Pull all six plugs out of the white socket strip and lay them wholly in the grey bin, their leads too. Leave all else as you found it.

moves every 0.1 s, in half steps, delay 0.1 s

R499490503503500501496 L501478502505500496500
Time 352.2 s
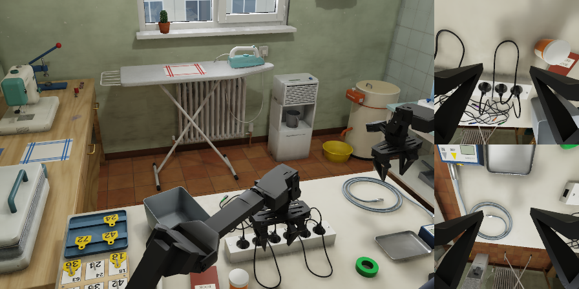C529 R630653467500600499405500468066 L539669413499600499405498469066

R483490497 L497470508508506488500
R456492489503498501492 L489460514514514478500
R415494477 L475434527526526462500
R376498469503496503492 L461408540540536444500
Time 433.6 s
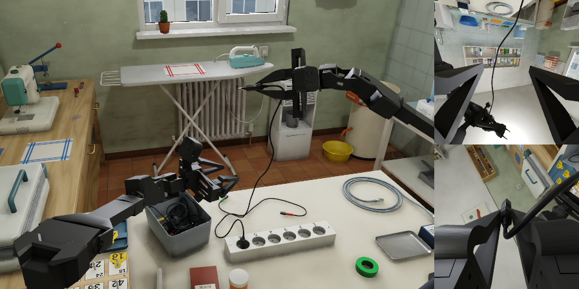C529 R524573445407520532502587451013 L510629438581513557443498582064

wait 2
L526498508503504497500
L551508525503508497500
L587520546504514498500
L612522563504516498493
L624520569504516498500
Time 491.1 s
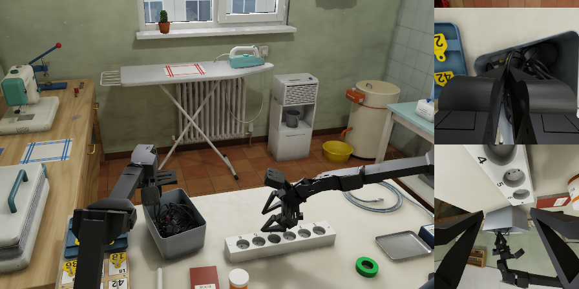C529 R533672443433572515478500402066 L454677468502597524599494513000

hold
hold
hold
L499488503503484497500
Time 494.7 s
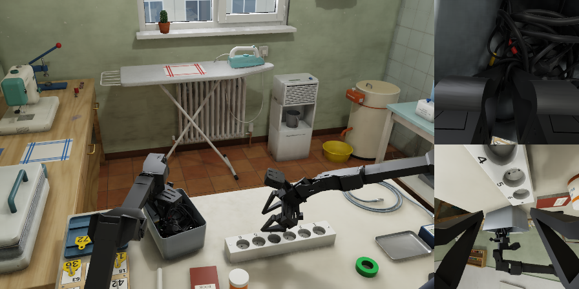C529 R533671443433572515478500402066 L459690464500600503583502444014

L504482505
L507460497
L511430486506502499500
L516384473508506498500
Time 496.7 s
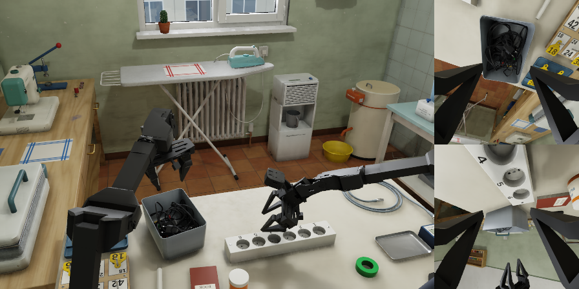C529 R533671443433572515478500402066 L469644445502599514412508453066

L499462494
hold
hold
hold
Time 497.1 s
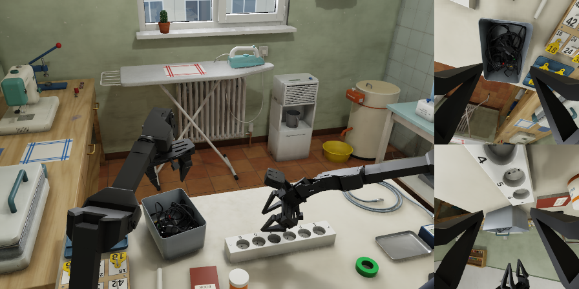C529 R533671443433572515478500402066 L469644445502599513412508454066

hold
hold
hold
hold
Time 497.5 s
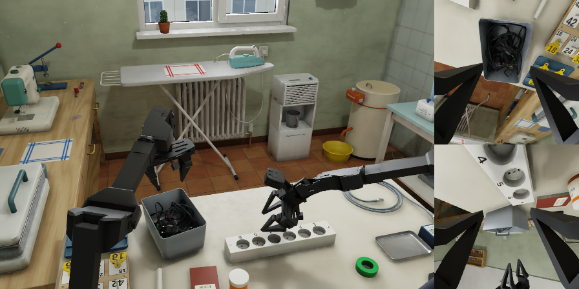C529 R533671443433572515478500402066 L469644445502599513412508454066

hold
hold
hold
hold
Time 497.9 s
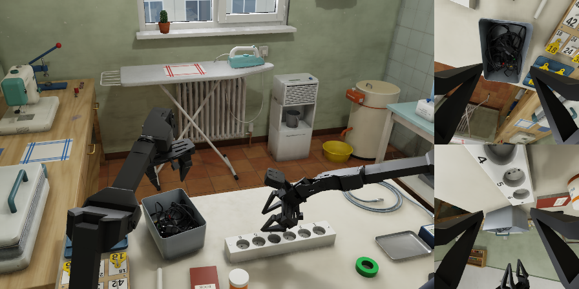C529 R533671443433572515478500402066 L469644445502599513412508454066

done
